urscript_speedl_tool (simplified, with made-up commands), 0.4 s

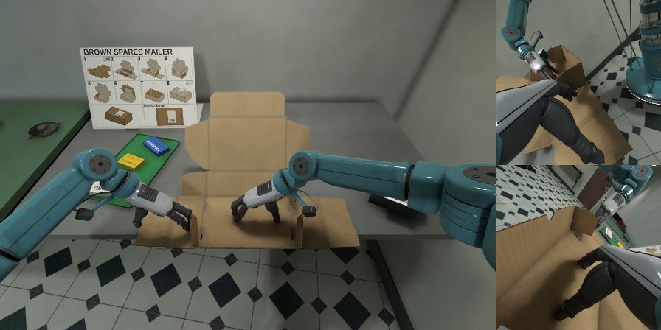R 25 563 365, -2 100 1, -100 -2 5, 94, tips 15 -8 124, 21 102 126, 6 101 125. L -215 541 328, -5 100 0, -100 -5 1, 96, tips 15 17 120, 21 -111 121, 4 -112 123. Base. Head 0 45. Camera 1379, 0 70 71, 100 0 0

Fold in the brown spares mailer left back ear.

right: speedl(in_tool([0.000, 0.000, 0.000, 0.00, 0.00, 0.00]), a=5)
right: rq_move(1)
right: set_thumb([0.000, 0.000, 0.000])
right: set_index([0.000, 0.000, 0.000])
right: set_middle([0.000, 0.000, 0.000])
left: speedl(in_tool([-0.123, 0.141, 0.007, -0.23, 0.05, -0.48]), a=5)
left: rq_move(0)
left: set_thumb([0.000, 0.000, 0.000])
left: set_index([0.000, 0.000, 0.000])
left: set_middle([0.000, 0.000, 0.000])
set_base([0.000, 0.000, 0.000])
set_head([0.00, 0.00])
